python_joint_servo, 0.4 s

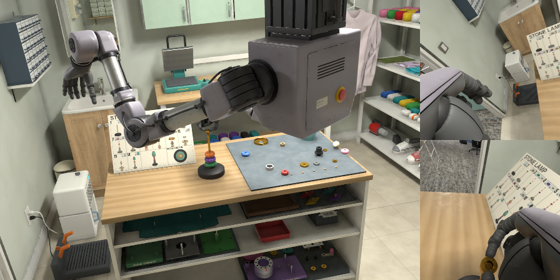R joints 37 -5 73 27 -85 -15, 626 -113 220, -21 30 -93, 88 48 -5, 9, tips 16 28 108, 22 60 110, 5 44 67, -12 42 59, -27 39 54. L joints 57 26 95 27 -114 3, 593 425 535, 0 0 -100, -100 0 0, 96, tips 15 12 123, 26 -105 124, 5 -106 125, -16 -106 122, -40 -102 103. Torso joints 801. Base. Camera -663 881 901, 72 -56 -41, -64 -77 -8
right.servo_j([0.639, -0.094, 1.274, 0.463, -1.478, -0.263])
right.gripper.move(0.009)
right.move_thumb(0.016, 0.028, 0.108)
right.move_index(0.022, 0.060, 0.110)
right.move_middle(0.005, 0.044, 0.067)
right.move_ring(-0.012, 0.042, 0.059)
right.move_little(-0.027, 0.039, 0.054)
left.servo_j([0.991, 0.461, 1.662, 0.478, -1.997, 0.044])
left.gripper.move(0.096)
left.move_thumb(0.015, 0.012, 0.123)
left.move_index(0.026, -0.105, 0.124)
left.move_middle(0.005, -0.106, 0.125)
left.move_ring(-0.016, -0.106, 0.122)
left.move_little(-0.040, -0.102, 0.103)
torso.move(0.801)
base.move(0.000, 0.000, 0.000)

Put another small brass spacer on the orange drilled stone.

right.servo_j([0.635, -0.083, 1.125, 0.489, -1.357, -0.337])
right.gripper.move(0.000)
right.move_thumb(0.016, 0.032, 0.107)
right.move_index(0.022, 0.057, 0.108)
